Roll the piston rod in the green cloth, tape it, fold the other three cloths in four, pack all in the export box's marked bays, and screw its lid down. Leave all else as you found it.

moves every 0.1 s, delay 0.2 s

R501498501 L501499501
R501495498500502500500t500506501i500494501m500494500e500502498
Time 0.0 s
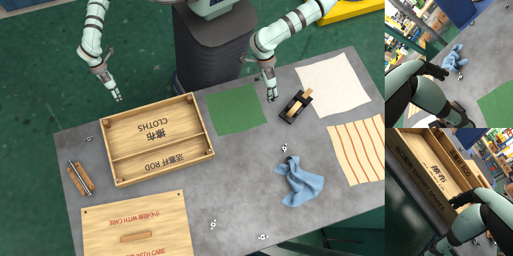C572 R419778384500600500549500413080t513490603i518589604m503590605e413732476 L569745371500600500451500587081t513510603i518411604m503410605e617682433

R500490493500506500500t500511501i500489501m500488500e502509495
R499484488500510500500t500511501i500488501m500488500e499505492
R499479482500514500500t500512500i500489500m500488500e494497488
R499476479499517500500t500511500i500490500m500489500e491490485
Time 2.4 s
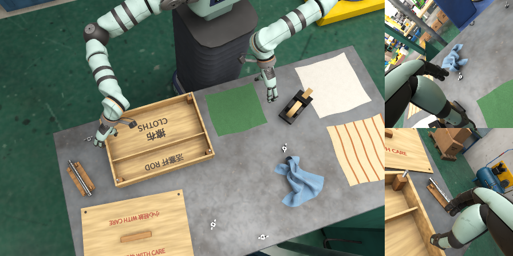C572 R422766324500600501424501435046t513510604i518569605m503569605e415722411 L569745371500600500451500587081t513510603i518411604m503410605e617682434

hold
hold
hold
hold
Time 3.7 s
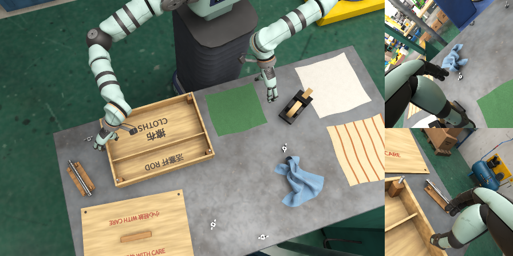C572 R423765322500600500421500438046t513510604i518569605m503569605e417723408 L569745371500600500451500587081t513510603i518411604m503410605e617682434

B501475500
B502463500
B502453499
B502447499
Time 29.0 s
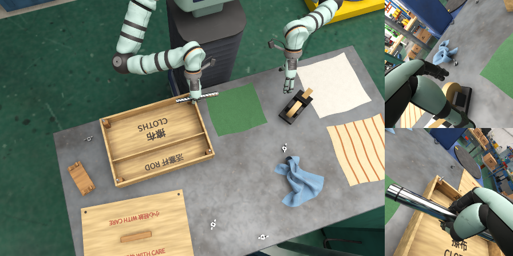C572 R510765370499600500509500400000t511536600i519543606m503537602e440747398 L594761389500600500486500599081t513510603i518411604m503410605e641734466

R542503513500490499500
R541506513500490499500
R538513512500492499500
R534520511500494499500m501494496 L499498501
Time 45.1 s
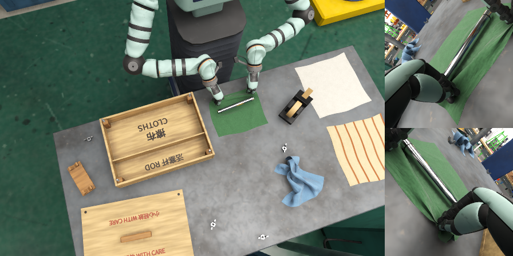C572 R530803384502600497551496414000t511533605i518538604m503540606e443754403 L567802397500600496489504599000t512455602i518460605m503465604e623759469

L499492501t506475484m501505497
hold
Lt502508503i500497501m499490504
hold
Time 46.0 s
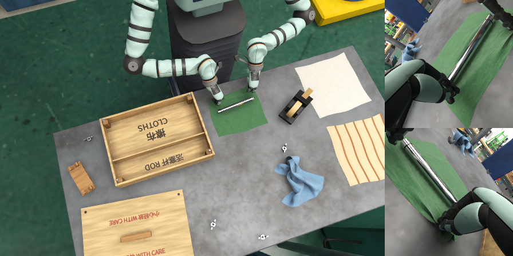C572 R530803384502600497551496414000t511533605i518538604m503540606e443754403 L567799397500600499489501599000t512456602i519457606m504467601e623759468

Lt499516502i501492502m498484505
Lt498524502i501483502m498475505
Lt498527502i502482502m497475506
Lt498519501i501486500m500482502
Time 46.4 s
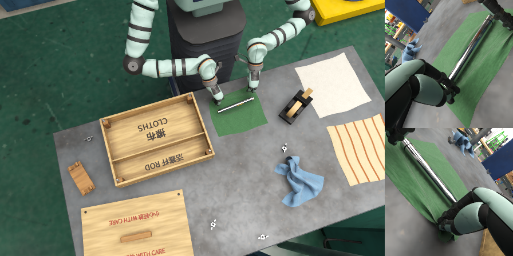C572 R530803384502600497551496414000t511533605i518538604m503540606e443754403 L567799397500600499489501599000t513459601i520454606m504464600e623759468

Li499493499
Lt501503501i498498499
Li498500499
Lt501500501i498500499
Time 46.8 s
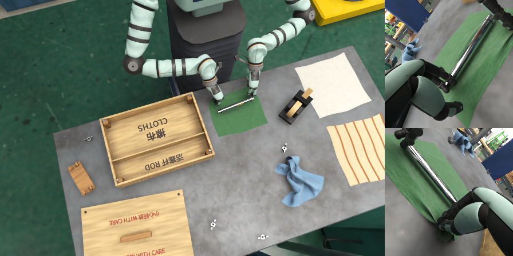C572 R530803384502600497551496414000t511533605i518538604m503540606e443754403 L567799397500600499489501599030t511483603i521439607m503440605e623759468

hold
Lt501499500
Li499501499
Lt501499500m501500500
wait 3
L500501501
L500504501
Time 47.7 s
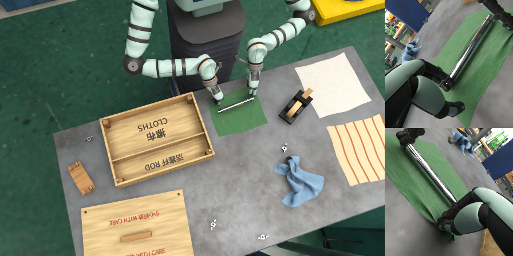C572 R530803384502600497551496414000t511533605i518538604m503540606e443754403 L567799397500600499489501599030t513482604i518440605m504440605e623759468

L499506502
L499506502
L500507502501501500500
L500506502
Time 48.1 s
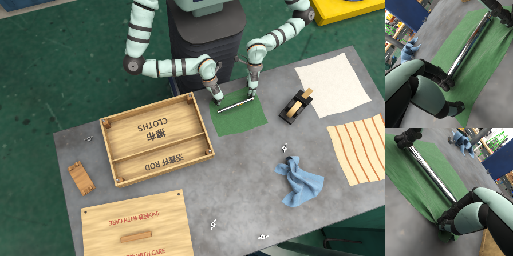C572 R530803384502600497551496414000t511533605i518538604m503540606e443754403 L567801397500600499489501599030t513482604i518440605m504440605e622759469

L500504502
L499501501m499499500
hold
Lt500500501
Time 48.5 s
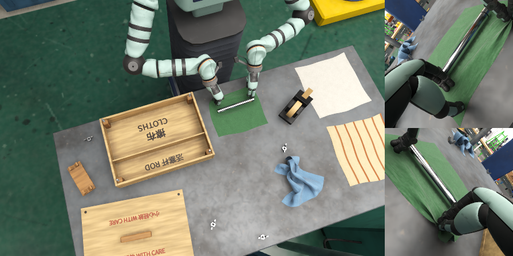C572 R530803384502600497551496414000t511533605i518538604m503540606e443754403 L567803398500600500490500599029t512482604i518440605m503440605e622759469

Li500499501m500498501
hold
Lt501500500
Lt500494500i500505500m500505500
L500501501i500506500
Li500507500m500505500
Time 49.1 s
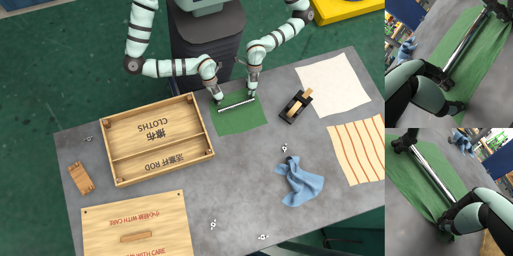C572 R530803384502600497551496414000t511533605i518538604m503540606e443754403 L567803398500600500490500599028t513481605i517440606m503440605e622759469

L500501500t500495500i500506500m500505500
Lt500495500i500507500m500505500
Lt500495500i500507500m500505500
Lt500495500i500507500m500505500
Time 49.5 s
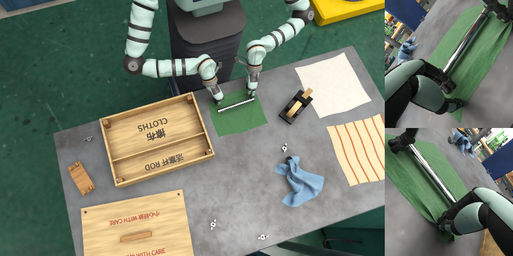C572 R530803384502600497551496414000t511533605i518538604m503540606e443754403 L567803397500600499490501599016t512475605i517447606m503446605e622759469

L500502501t500494500i500508499m500505500
Lt500494500i500509499m500506500
L500502501t500494500i500508499m500506500
Lt500494499i500507498m500506499
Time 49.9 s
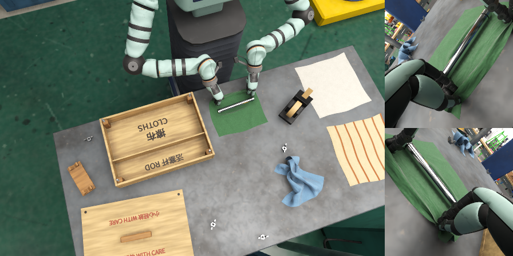C572 R530803384502600497551496414000t511533605i518538604m503540606e443754403 L567803397500600499490501599003t512469605i518454606m503452606e622759469

L500501500t500493500i500506498m500506500
Lt500496499m500506499
L501502500i500502500m500504500
L501502500t501490497i499505498m501503498
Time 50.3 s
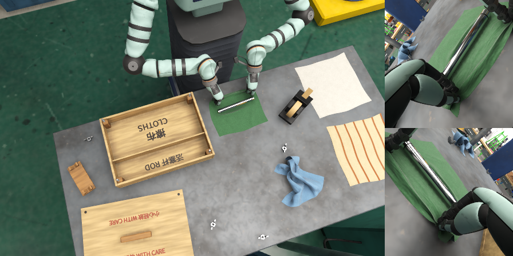C572 R530803384502600497551496414000t511533605i518538604m503540606e443754403 L567803397500600500490500599000t512468606i518457606m503458606e622759468

Lt501486496i499508497m501503498
Lt501484495i499508497m501504498
L501502500m500504498
Lt501484495
Li498508497
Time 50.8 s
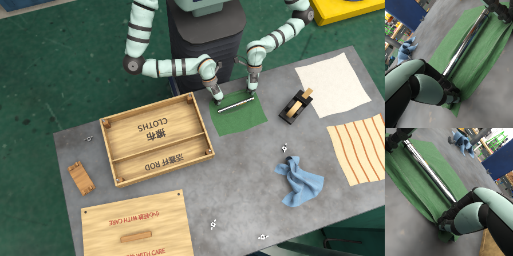C572 R530803384502600497551496414000t511533605i518538604m503540606e443754403 L567803397500600500490500599000t512468606i519458605m503459606e622759468

L501502500
L501502499
hold
hold
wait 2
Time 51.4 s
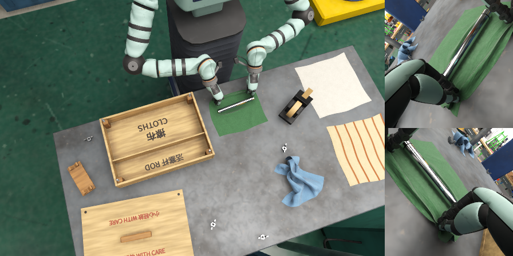C572 R530803384502600497551496414000t511533605i518538604m503540606e443754403 L567803396500600500490500599000t512467606i517458605m503459606e622759468

hold
R500499500 L500500500
R500496499502500501500 L501498500501500500500
R500493498503500502500 L501495499503500500500
R501490498504500502500 L501491499503500500500e501494491
R501489499504500502500 L500490499503500500500
R501489499504500503500 L501490498504500500500
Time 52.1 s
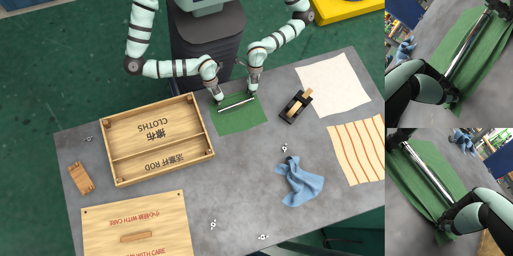C572 R530801383500600501551501414000t511533605i518538604m503540606e444753401 L567801396500600503490497599000t512467606i517458605m503459606e622758466

R501489497505500503500 L501490497504500500500
R501490496506500503500 L501491496505500500500
R502491494505500503500 L502493495506500501500
R502493493505500503500 L502493493506500501500
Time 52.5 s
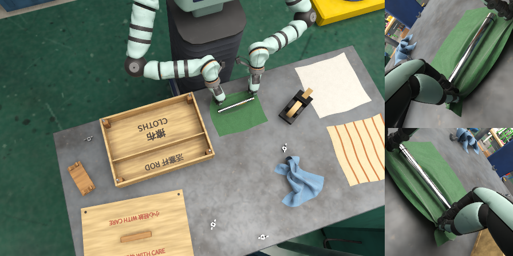C572 R531797382495600508551510414000t511533605i518538604m503540606e446750398 L568798394499600510490490599000t512467606i517458606m503459606e622756462

R503494492506500503500 L502493493506500500500
R503494492506500503500 L502493493506500500500
R502494492505500503500 L502494492506499501500
R502495492505500503500 L502495492506500501500
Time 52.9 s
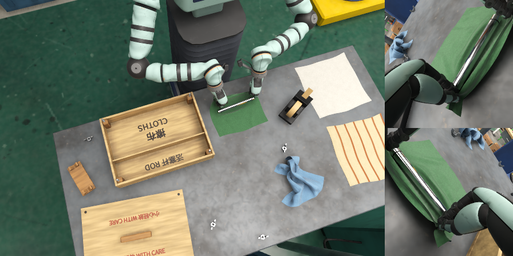C572 R532795378491598517550519416000t511533605i518538604m503540606e450746395 L569796391499598519490481598000t512467606i517458606m503459606e622753457

R503497492505500503500 L503497492506500500500
R504498491504500503500 L503498492505500500500
R503499491504500503500 L502498491505500501500
R503500491504500503500 L503499491505500501500
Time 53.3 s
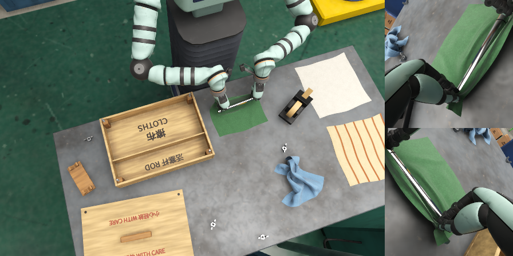C572 R533794375486596524549528417000t511533605i518538604m503540606e454744392 L570795387497596528490472595000t512467606i517458606m503459606e620750452

R503500491504500502500 L503499491505500500500
R503500492504500502500 L502500492504500500500
R502499494503500502500 L502499494503500500500
R501499497502500501500 L501498497502500500500
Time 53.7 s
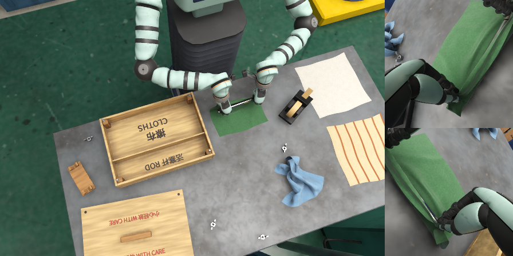C572 R535794370482594530547535419000t511533605i518538604m503540606e458742390 L571795383496593535490464593000t512467606i517457606m503459606e618748447

L500498499
hold
hold
R500499499501500501500 L501499499501500500500
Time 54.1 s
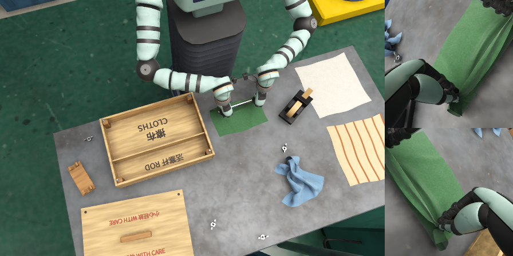C572 R535794369481593532547537420000t511533605i518538604m503540606e459741390 L572795382496593537490463592000t512467606i517457606m503459606e617748446

R501500497 L501500497
R502500494502500501500 L501501496502500501500
R502501493503500502500 L502501495503500501500
R502502493503500502500 L502501494504500500500
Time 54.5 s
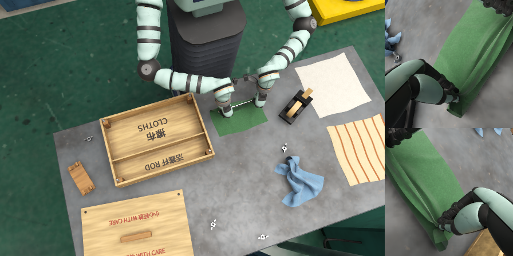C572 R536795368480592534547540421000t511533605i518538604m503540606e461741390 L572795381496592539490461591000t512467606i517457606m503459606e616747445

R502502493502500501500 L502502493503500500500
R502503494502500501500 L502502494502500500500
R501504495502500501500 L502503495502500500500
R501505496501500501500 L502505496502500500500
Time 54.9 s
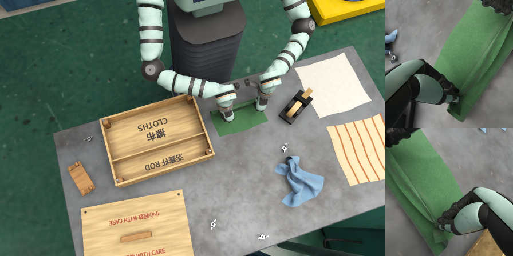C572 R537796365478590538545544423000t511533605i518538604m503540606e465740389 L573797378495590544490456589000t512467606i517457606m503459606e614746442

R501505496501500501500 L501505496502500500500
R501504497501500501500 L501503497
R501502498 L501501499
hold
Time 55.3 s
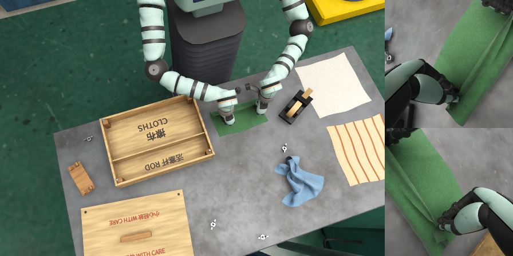C572 R537799363477588540545547424000t511533605i518538604m503540606e468741389 L574799376495588547490453588000t512467606i517457606m503459606e612746440

hold
hold
R500499500t505532482i496482489m501489492 L500499499t502487496i500507497m501502498
R500499498499500499500t503515492i499497497m500501497 L501499498499500500500t501498498i501497500m500494499
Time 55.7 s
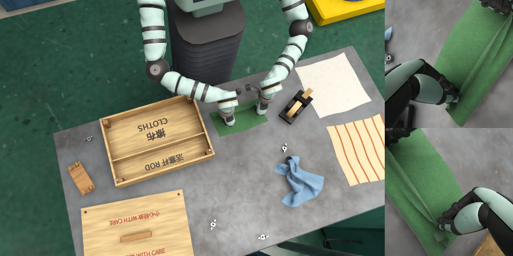C572 R538799362476588540545547424000t511533605i518538604m503540606e468741390 L574799376495588546490453588000t512467606i517457606m503459606e612746440

R500499497498500499500t502494499i500515502m500512500 L501499498498500500500t501509499i500488500m500488500
R500499498t501486500i501520502m500514500 L501499498498500500500t501513499i500484500m500484501
R501499499498500499500t502483500i499519500m500515499 L501499498498500500500t501514499i499488498m500487500
R501499498t501487501i499512500 L500499498498500500500t500509500i500491499
